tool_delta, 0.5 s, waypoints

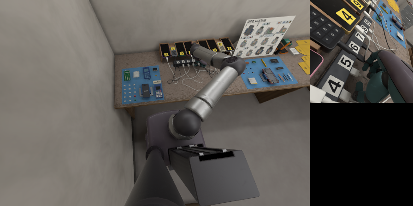R 410 773 664, 0 100 0, 99 0 11, 16, tips 17 26 107, 17 70 108, 6 43 74, -10 41 64, -22 40 58. Base. Camera 793, 0 93 36, 100 0 0

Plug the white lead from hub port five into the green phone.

R452501462500500544496t500502500i500496500m500500500r500500502l501500502 B500500500
